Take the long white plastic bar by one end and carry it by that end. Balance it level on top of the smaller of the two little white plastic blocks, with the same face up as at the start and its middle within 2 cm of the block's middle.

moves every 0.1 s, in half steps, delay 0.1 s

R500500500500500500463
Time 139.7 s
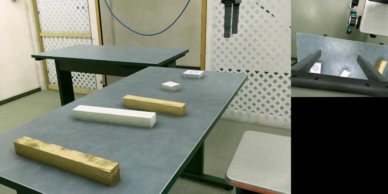C519 R592539552500600500452500412128e614424479

R485508501503500501500
R463522503506498503500
R430540505512498505500
R403556505517496507500
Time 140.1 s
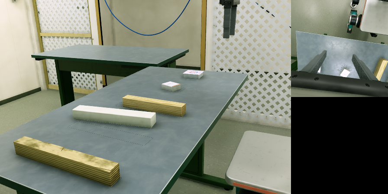C519 R589541553499600501452501412091e613424480

R382564503521496509500
R369568496522496511500
R366566489521496514500
R365564480522496516500
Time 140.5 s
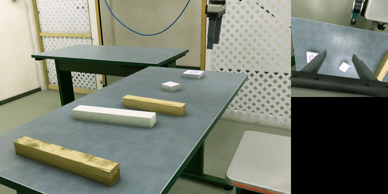C519 R571551553494599512454508412091e606427481

R365558471521496518500
R366556464521496518500
R366552455519496519500
R368550447517496520500
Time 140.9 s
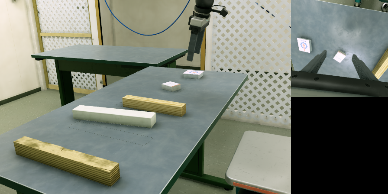C519 R549561549485596523455514412091e597431480

R370544437517496523500
R373540429516494526500
R375534421516494526500
R380530414514494527500
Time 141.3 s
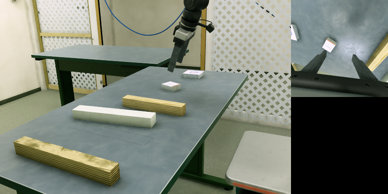C519 R528568539473591531455516412091e586434476

R386526406512494528500
R393524398511492530500
R398520391509492531500
R405518383508492532500
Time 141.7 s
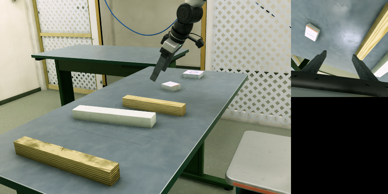C519 R510573524458583536455516412091e577438469

R411516377505490531500
R420516373505490531500
R429520368503490532500
R436522364501488533500e456542480
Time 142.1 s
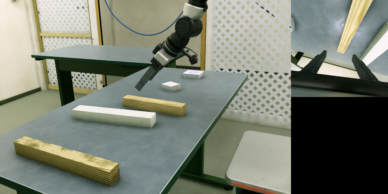C519 R496575504443574536457511410091e569442463

R448526365500488534500e454550486
R457528367499488532500e452558487
R469528381499488528500
R479524403498490522500
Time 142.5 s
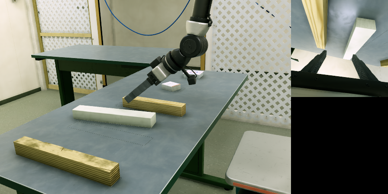C519 R487580482429562533462504408091e562449460

R486518435497492515500
hold
hold
hold
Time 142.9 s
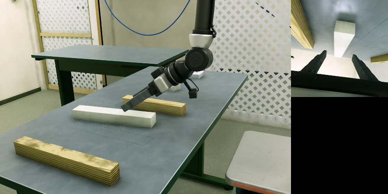C519 R485582472423556529465500406091e557456458

hold
R500502500501500502500
R500514500504500507500
R503530501505500513500
R503554501505500513500
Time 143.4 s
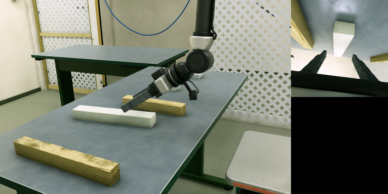C519 R485583472421554529465500406091e556457458

R503568501504500512500
R502568499
R500556500
R500534500
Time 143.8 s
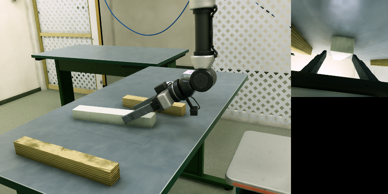C519 R485593472418549530465500406091e551470459

hold
hold
hold
hold
R500500500500500500460
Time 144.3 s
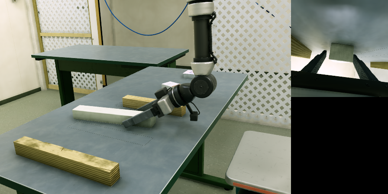C519 R485596472418549530465500406091e549474459

R500500500500500500460
R500500500500500500460
R500500500500500500460
R500500500500500500490
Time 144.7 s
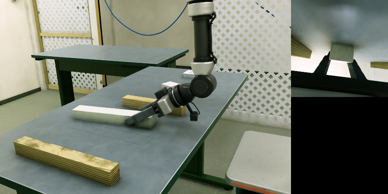C519 R485596472418549530465500406051e549474459

R500500500500500500490
R500496500500500500490
R500488500
R500476500
R500462500
R500448500
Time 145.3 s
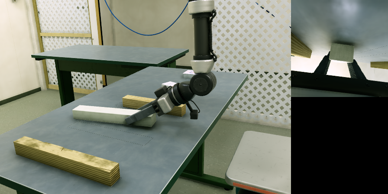C519 R485595472419550530465500406051e550473459

R500438500
R500432500
R500434500
R498446501
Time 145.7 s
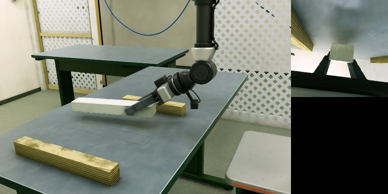C519 R485586472419550530465500406051e553464459

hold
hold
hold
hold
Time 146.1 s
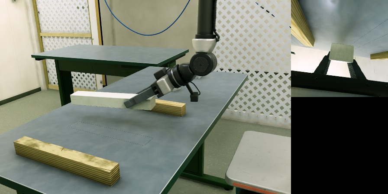C519 R485581472419550530465500406051e556458458

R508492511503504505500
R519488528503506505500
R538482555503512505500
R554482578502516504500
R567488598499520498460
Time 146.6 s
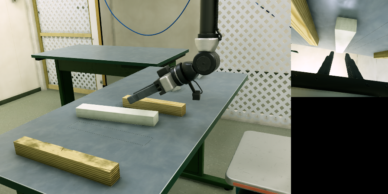C519 R489579477419548534462500408041e556458459

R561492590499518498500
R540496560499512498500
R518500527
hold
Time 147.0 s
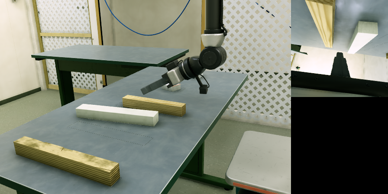C519 R497577490422548540454500411000e560455465

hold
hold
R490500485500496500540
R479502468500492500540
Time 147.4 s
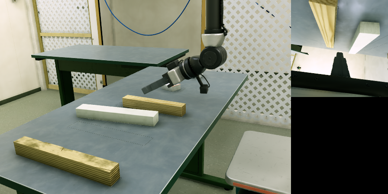C519 R498577490423548541453500412000e560455465

R463506442500488500540
R456514428500484500540
R455534427500484500540
R460556435500486500525
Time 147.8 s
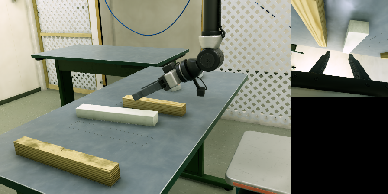C519 R492579482420548536459500409076e558456462

R473574458
R485584476
R495576491500498500500
R498560496
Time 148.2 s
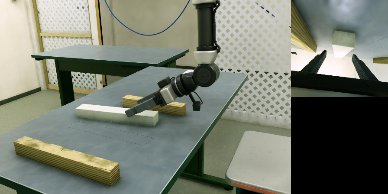C519 R488590475418548532464500407091e552467460

R499536498
hold
hold
hold
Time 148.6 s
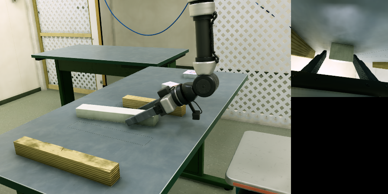C519 R488596475418548532464500407091e549474460

hold
R502500499500500500460
R500500500500500500460
R500500500500500500460
R500500500500500500460
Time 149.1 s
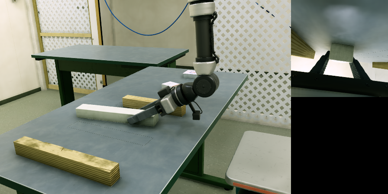C519 R488596475418548532464500407053e549474460

R500500500500500500490
R500500500500500500490
R500496500500500500490
R500488500
R500476500
R500460500
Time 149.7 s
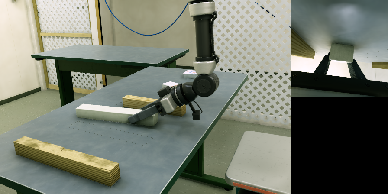C519 R488596475419549531464500407051e550474460

R498444501
R498432501
R500426500
R500430500
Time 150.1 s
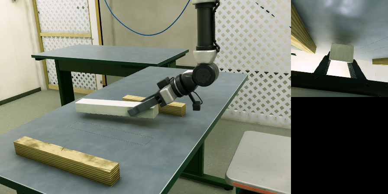C519 R488588475419550531464500407051e552466460

R500444500
hold
hold
hold
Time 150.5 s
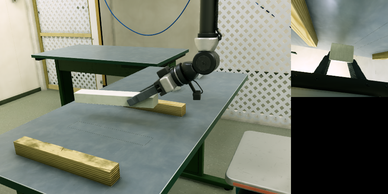C519 R488580475419550531464500407051e556458458

hold
R507492514503502505500
R518488531503506505500
R538486559503512505500
R554484582500518504500
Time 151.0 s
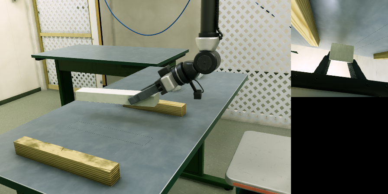C519 R489579477419549533463500407051e557457459

R568484604500522504500
R580488618500524504500
R585492629502526504500
R589498632502528504500
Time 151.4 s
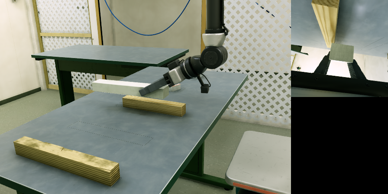C519 R500578494423549542452500412051e560455465

R590500634502530504500
R591504631502528504500
R591508631504528503500
R589510632504528503500
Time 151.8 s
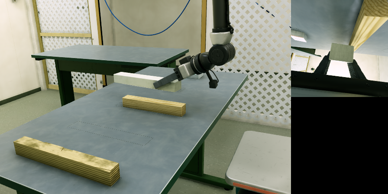C519 R515578515431548553439499421051e565455474

R589514632504530503500e531520563
R589518627504528503500
R583518619504526503500
R574520603504522503500
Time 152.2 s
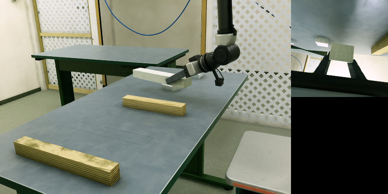C519 R529581536440548564427500432051e569458484

R559518582504518503500
R542514559502512504500
R524508533
hold
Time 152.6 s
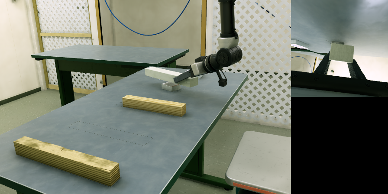C519 R538584549446548569421499439051e573462491

R503496505503502501500
R501496502
hold
R500496500504500503500
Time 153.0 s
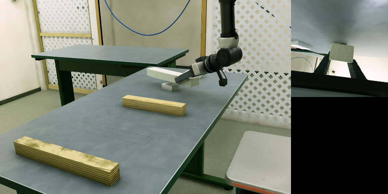C519 R539585550447548570420500440051e574463492

R500502500
R500512500
R500520500504500503500
R500522500
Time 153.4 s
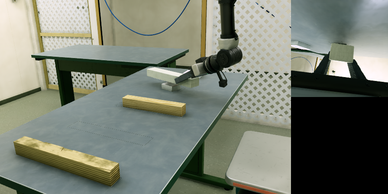C519 R539586550447548570420500440051e573464492

R500520500
R500514500504500503500
R500510500
hold
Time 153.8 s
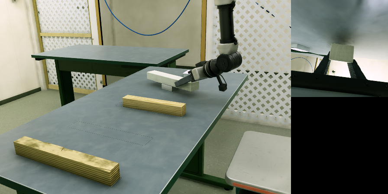C519 R539590550447548570420500440051e572468494

hold
hold
R500502500499500498539
hold
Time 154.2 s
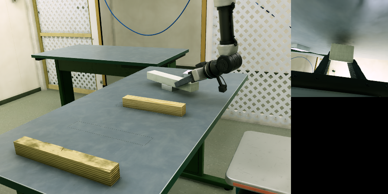C519 R539590551447547571420500440054e572469494

hold
hold
R502492499
R500476500
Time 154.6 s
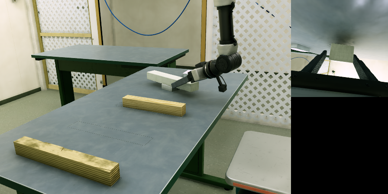C519 R539590551447548570420500440090e572468494

R500450500
R500420500
R500398500
R500382500
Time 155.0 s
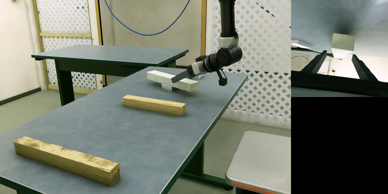C519 R539582551447548570420500440090e573462492

R500388500
R499406498
R499434498
hold
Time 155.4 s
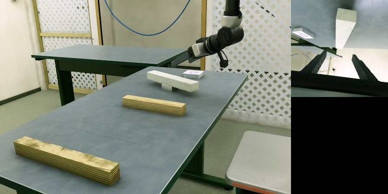C519 R539564550447548570420500440090e580446484

R500484500
hold
hold
hold
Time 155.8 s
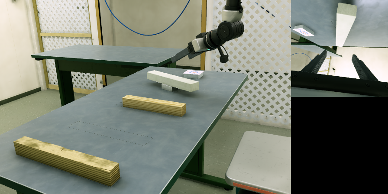C519 R539561550447548570420500440090e583441482

hold
hold
hold
hold
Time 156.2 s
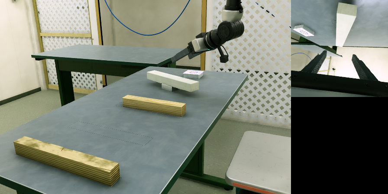C519 R539561550447548570420500440090e583441482

hold
hold
hold
hold
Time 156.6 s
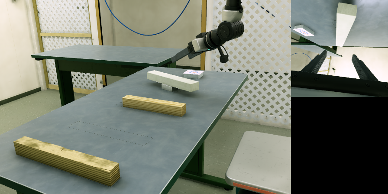C519 R539561550447548570420500440090e583441482

done
